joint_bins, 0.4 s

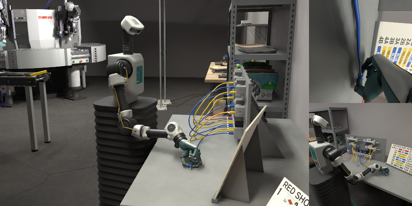R joints 15 14 81 -24 -47 -22, 550 -447 4, 15 -77 -62, 97 24 -6, 2, tips 19 34 106, 19 58 108, 7 43 64, -10 41 57, -21 41 52. Torso joints 373. Base. Camera 966 -1828 651, -39 89 -22, 92 39 -1

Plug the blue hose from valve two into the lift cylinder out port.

129 130 142 136 115 119 0 127 124 132 127 131 131 128 130 126 127 129 127 127 129 126 128 128 128 128
